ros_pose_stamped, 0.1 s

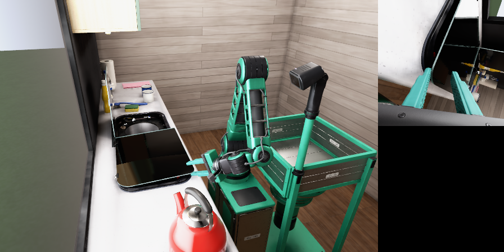R 523 52 51, 46 -73 -51, 28 -43 86, 42. Camera 792 966 762, -24 -86 -46, -96 27 0
pose: {position: {x: 0.5229, y: 0.0522, z: 0.0509}, orientation: {x: 0.835, y: 0.245, z: 0.134, w: 0.474}}
gripper: {position: 0.0418}

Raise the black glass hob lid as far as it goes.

pose: {position: {x: 0.5319, y: 0.0473, z: 0.0978}, orientation: {x: 0.824, y: 0.270, z: 0.157, w: 0.473}}
gripper: {position: 0.0396}
